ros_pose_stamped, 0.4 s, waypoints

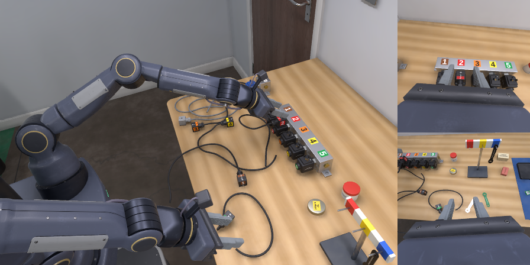R 451 -331 224, 71 -1 -71, 0 -100 0, 46. L 818 42 127, 79 -12 -61, -15 -99 0, 46. Camera 351 -639 835, 17 70 -69, 92 -37 -15
right_pose: {position: {x: 0.4512, y: -0.3309, z: 0.2242}, orientation: {x: 0.924, y: -0.001, z: 0.383, w: 0.003}}
right_gripper: {position: 0.0456}
left_pose: {position: {x: 0.8184, y: 0.0420, z: 0.1272}, orientation: {x: 0.894, y: -0.069, z: 0.442, w: 0.032}}
left_gripper: {position: 0.0460}

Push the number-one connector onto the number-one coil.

right_pose: {position: {x: 0.4514, y: -0.3309, z: 0.2240}, orientation: {x: 0.924, y: -0.001, z: 0.383, w: 0.003}}
left_pose: {position: {x: 0.8221, y: -0.0280, z: 0.1904}, orientation: {x: 0.789, y: -0.212, z: 0.561, w: 0.132}}
